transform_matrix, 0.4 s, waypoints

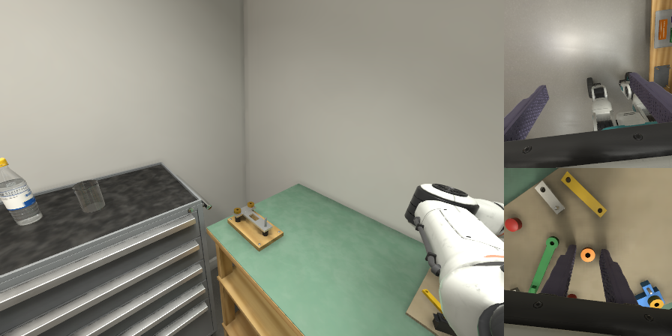R -57 -723 22, 0 0 -100, -77 63 0, 37. L 409 163 319, 0 0 -100, 0 -100 0, 128. Base. Head -40 25. Camera 141 -59 560, 70 -58 -42, -64 -77 0
right matrix: -0.633 -0.774 0.002 -0.057 -0.774 0.633 0.002 -0.723 -0.003 -0.001 -1.000 0.022; gripper: 0.037
left matrix: 1.000 0.002 0.000 0.409 0.002 -1.000 0.000 0.163 0.000 0.000 -1.000 0.319; gripper: 0.128
base: 0.000 0.000 0.000
head: -0.696 0.437

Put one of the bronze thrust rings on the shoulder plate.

right matrix: -0.633 -0.774 0.002 -0.057 -0.774 0.633 0.001 -0.723 -0.002 -0.001 -1.000 0.022; gripper: 0.000
